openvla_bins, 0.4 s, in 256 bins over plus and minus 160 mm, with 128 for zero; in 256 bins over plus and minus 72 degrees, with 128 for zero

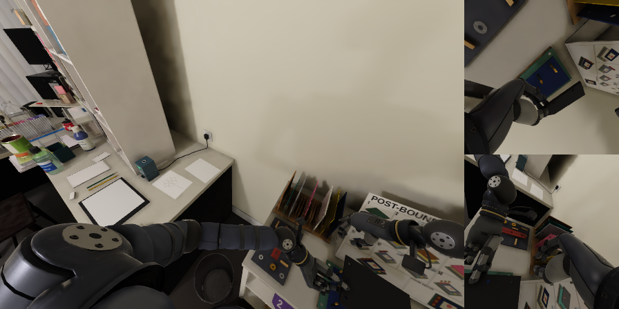R 385 275 510, -1 77 64, -56 -54 63, 16, tips 15 31 124, 24 63 126, 6 62 125, -10 40 66, -21 39 60. L 343 409 479, 80 31 -51, -10 -77 -63, 0, tips 15 -39 124, 24 -54 125, 5 -53 124, -10 -43 56, -22 -41 51. Base. Camera 740, 0 -77 -64

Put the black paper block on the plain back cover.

129 128 129 128 128 127 44 128 128 128 128 128 128 128 128 128 128 128 128 128 128 128 129 156 150 123 131 129 0 128 128 128 128 128 128 128 128 128 128 128 128 128 128 128 128 128 128
